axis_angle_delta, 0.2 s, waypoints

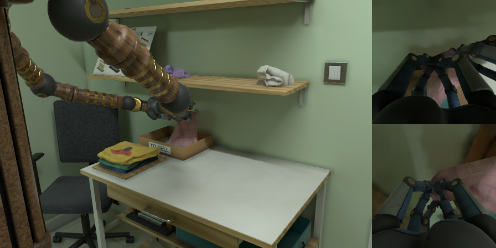R 979 161 202, 92 24 -31, -39 69 -62, 6, tips 0 -13 175, 10 1 173, 1 12 174, -10 -3 173. L 976 246 190, 86 -41 -29, -5 -64 76, 4, tips 0 12 174, 11 3 173, -2 -12 175, -12 -1 175. Base. Camera -358 -874 617, 76 59 -28, 61 -79 -4

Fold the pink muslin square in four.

right position: -0.5 0.1 -0.2; rotation: 0.33 -0.92 -0.19 0.4; gripper: 0.0; thumb: 0.0 1.4 -0.9; index: -2.3 -0.1 -1.6; middle: -0.1 -2.3 -1.6; ring: 2.2 0.3 -1.5
left position: -0.3 0.2 -0.1; rotation: 0.70 -0.20 0.69 0.1; gripper: 0.0; thumb: 0.0 -1.4 -0.9; index: -2.2 -0.3 -1.5; middle: 0.1 2.4 -1.7; ring: 2.5 0.1 -1.8
base: 0.0 0.0 0.0
